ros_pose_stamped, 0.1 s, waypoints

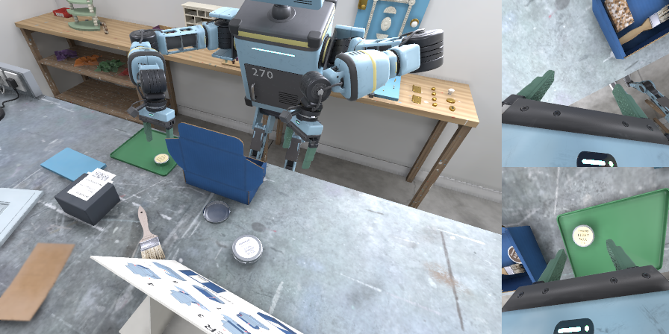R 573 -247 89, 17 0 -99, 1 -100 0, 75. L 506 217 143, 22 -5 -97, -69 -71 -12, 110. Base. Camera 1161 339 698, -67 -28 -69, -40 92 2
right_pose: {position: {x: 0.5734, y: -0.2466, z: 0.0891}, orientation: {x: -0.996, y: -0.002, z: -0.086, w: 0.002}}
right_gripper: {position: 0.0752}
left_pose: {position: {x: 0.5055, y: 0.2174, z: 0.1432}, orientation: {x: -0.918, y: 0.380, z: -0.113, w: 0.017}}
left_gripper: {position: 0.1098}
base: {forward: 0.0000, left: 0.0000, turn_left: 0.000}

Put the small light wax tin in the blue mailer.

right_pose: {position: {x: 0.5826, y: -0.2426, z: 0.0491}, orientation: {x: -0.996, y: -0.002, z: -0.087, w: -0.001}}
right_gripper: {position: 0.0682}
left_pose: {position: {x: 0.5060, y: 0.2175, z: 0.1426}, orientation: {x: -0.920, y: 0.375, z: -0.114, w: 0.017}}
left_gripper: {position: 0.1100}
base: {forward: -0.0001, left: -0.0002, turn_left: 0.000}
